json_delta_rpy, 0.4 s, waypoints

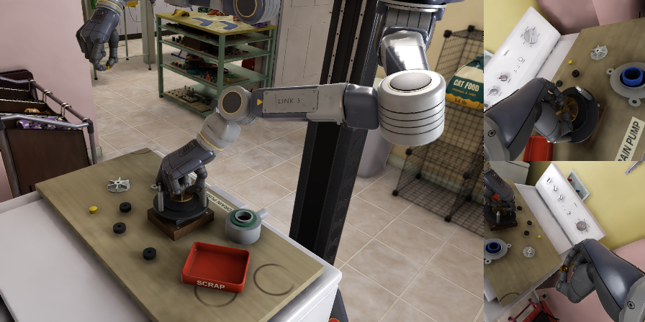R 484 -324 273, 0 0 -100, 88 48 0, 4, tips 17 33 106, 18 59 108, 6 45 63, -10 43 56, -22 42 51. L 505 3 89, 0 1 -100, -85 53 0, 6, tips 17 -31 107, 19 -60 109, 6 -45 62, -10 -43 56, -22 -42 51. Base. Camera 913 550 567, -64 -59 -49, -71 70 7

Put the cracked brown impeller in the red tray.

{"right": {"position": {"x": -0.4, "y": 0.0, "z": 0.2}, "grip": 0.00, "thumb": {"thumb_x": 0.1, "thumb_y": 3.0, "thumb_z": -1.9}, "index": {"index_x": 1.0, "index_y": -5.7, "index_z": -2.5}, "middle": {"middle_x": 0.0, "middle_y": 0.0, "middle_z": -0.1}, "ring": {"ring_x": -0.1, "ring_y": 0.3, "ring_z": -0.1}, "little": {"little_x": 0.5, "little_y": -0.4, "little_z": 0.4}}, "left": {"position": {"x": 0.7, "y": 5.1, "z": 36.2}, "rotation": {"roll": -0.1, "pitch": -0.1, "yaw": 0.7}, "grip": 0.00, "thumb": {"thumb_x": 1.5, "thumb_y": -12.5, "thumb_z": -7.5}, "index": {"index_x": 2.0, "index_y": 13.5, "index_z": -8.5}, "middle": {"middle_x": 0.0, "middle_y": 0.0, "middle_z": -0.1}, "ring": {"ring_x": -0.2, "ring_y": -0.3, "ring_z": -0.4}, "little": {"little_x": 0.7, "little_y": 0.9, "little_z": 0.7}}, "base": {"forward": 0.1, "left": -0.1, "turn_left": 0.0}}
